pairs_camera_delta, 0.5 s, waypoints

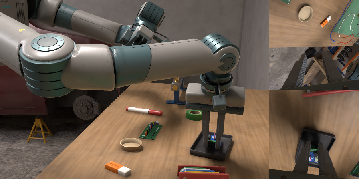R 199 135 783, 10 81 58, -95 -9 29, 19. L -55 -21 830, -41 81 -43, 42 -25 -87, 39. Camera 1202, 1 -97 -25

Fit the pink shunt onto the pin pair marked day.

R: position x=+1 y=+11 z=+2 rotation rx=+0.0 ry=+0.2 rz=+0.1 grip=-19 | L: position x=+0 y=+0 z=+0
